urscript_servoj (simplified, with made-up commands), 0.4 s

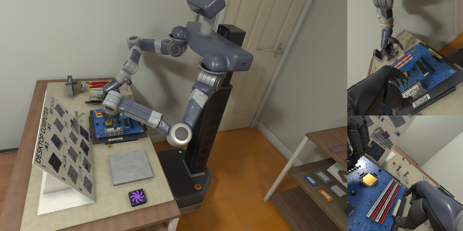R joints 39 78 -100 108 39 -74 78, 494 -107 91, 0 0 -100, 100 0 0, 40, tips 15 9 124, 15 84 125, 6 44 74, -10 40 66, -21 39 59. L joints 37 59 -63 78 84 -87 -58, 502 114 103, 0 0 -100, 0 100 0, 38, tips 15 -20 124, 21 -73 125, 4 -73 125, -12 -73 122, -28 -75 109. Torso joints 541. Base. Camera 598 972 797, -35 -73 -58, -93 34 14
right: servoj([0.6788, 1.3603, -1.7423, 1.8811, 0.6830, -1.2931, 1.3576])
right: rq_move(149)
right: set_thumb([0.015, 0.009, 0.124])
right: set_index([0.015, 0.084, 0.125])
right: set_middle([0.006, 0.044, 0.074])
right: set_ring([-0.010, 0.040, 0.066])
right: set_little([-0.021, 0.039, 0.059])
left: servoj([0.6424, 1.0227, -1.0966, 1.3639, 1.4694, -1.5192, -1.0174])
left: rq_move(155)
left: set_thumb([0.015, -0.020, 0.124])
left: set_index([0.021, -0.073, 0.125])
left: set_middle([0.004, -0.073, 0.125])
left: set_ring([-0.012, -0.073, 0.122])
left: set_little([-0.028, -0.075, 0.109])
set_torso([0.541])
set_base([0.000, 0.000, 0.0000])

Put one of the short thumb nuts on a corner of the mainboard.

right: rq_move(148)
right: set_thumb([0.016, 0.009, 0.124])
right: set_index([0.016, 0.085, 0.125])
left: rq_move(91)
left: set_thumb([0.015, 0.008, 0.124])
left: set_index([0.016, -0.102, 0.125])
left: set_middle([0.006, -0.044, 0.086])
left: set_ring([-0.011, -0.041, 0.087])
left: set_little([-0.022, -0.045, 0.089])
set_base([0.000, 0.000, 0.0001])
